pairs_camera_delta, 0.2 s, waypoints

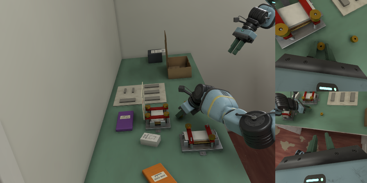R 486 -206 1327, -53 83 18, -30 -39 87, 26. L 210 110 1270, -38 51 78, 72 -37 59, 26. Base. Camera 1506, -11 -90 -43

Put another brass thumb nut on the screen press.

R: position x=+0 y=+0 z=+0 grip=+1 | L: position x=-3 y=-25 z=-21 rotation rx=+0.0 ry=+0.1 rz=+0.2 grip=-6 | base forward=+1 left=+0 turn_left=+0.0
